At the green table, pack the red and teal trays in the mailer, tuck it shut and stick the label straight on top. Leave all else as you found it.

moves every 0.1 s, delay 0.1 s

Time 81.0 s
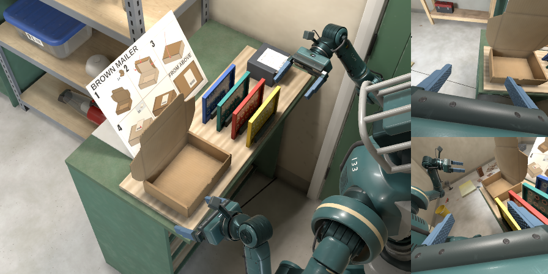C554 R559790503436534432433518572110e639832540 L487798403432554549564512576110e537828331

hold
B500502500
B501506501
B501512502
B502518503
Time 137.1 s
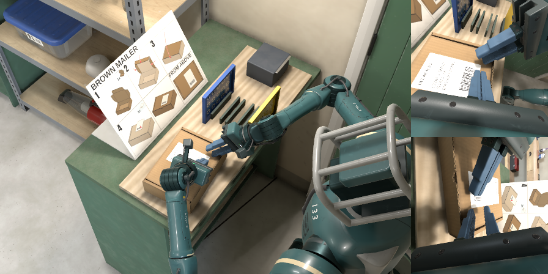C554 R498826473421561506441421518020e600809517 L495827464537564567587500452005e487830362

R509463501 L483468473502500499500
R513464502500500500515 L476470463503500499523
R514464503 L473471458503500498500
R514465503500501500509e507478504 L474472458503501498518
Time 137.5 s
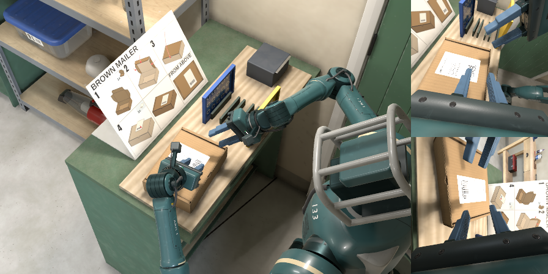C554 R504808473421560506441421518044e601799519 L486812448538560570588500452041e483824352

R511472503 L479477466503501498500
R508479503 L484483475502500499500
R504489501 L491492487
hold
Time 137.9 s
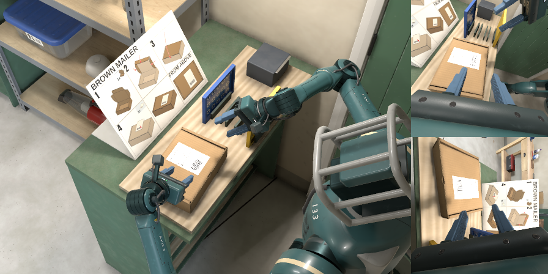C554 R508799474421560506441421518050e603794519 L479804438539558572587500452050e482821345

hold
hold
hold
hold
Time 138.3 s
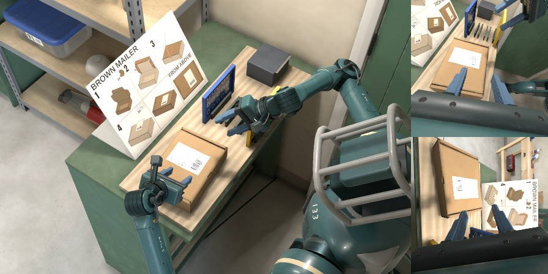C554 R508799474421560506441421518050e603793519 L479804437540558571587500451050e482821345

hold
hold
hold
hold
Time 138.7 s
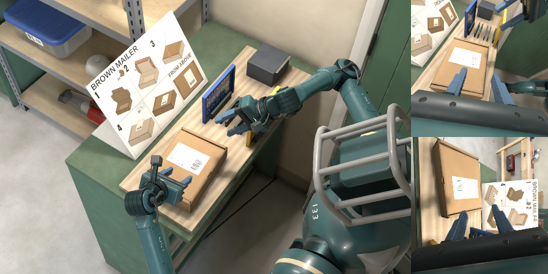C554 R508799474421560506441421518050e603794519 L479804437540558571587500451050e482821345

done
